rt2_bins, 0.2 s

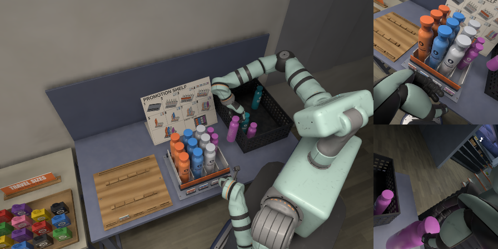R 374 -231 322, 2 -1 -100, -99 -12 -2, 27, tips 11 20 104, 20 59 105, 4 59 105. L 234 13 238, -17 -78 -61, -80 -26 55, 13, tips 13 -27 104, 20 -52 106, 6 -52 105. Base. Camera 48 576 1348, 38 -49 -79, -80 -60 -1

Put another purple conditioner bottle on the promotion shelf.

0 127 159 115 129 130 69 217 128 128 128 128 128 128 128 128 128 128 128 128 128 128 128 216 128 128 128 128 128 128 128 128 128 128 128 128
